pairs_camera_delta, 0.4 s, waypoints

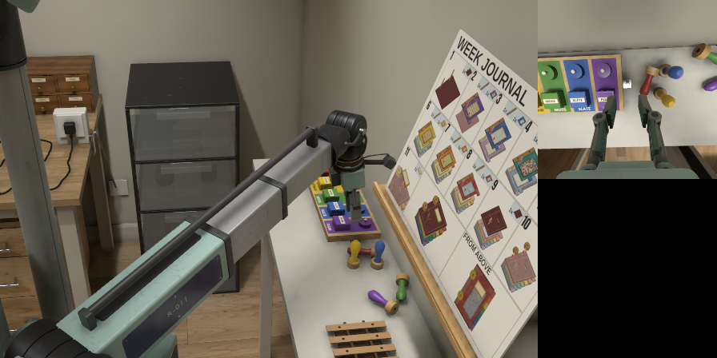R 202 76 1462, 15 82 55, 14 53 -83, 35. Base. Camera 1788, 3 -85 -53

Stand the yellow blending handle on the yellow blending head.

position x=-2 y=+40 z=-68 rotation rx=-0.2 ry=+0.0 rz=+0.3 | base forward=-1 left=+0 turn_left=+0.0
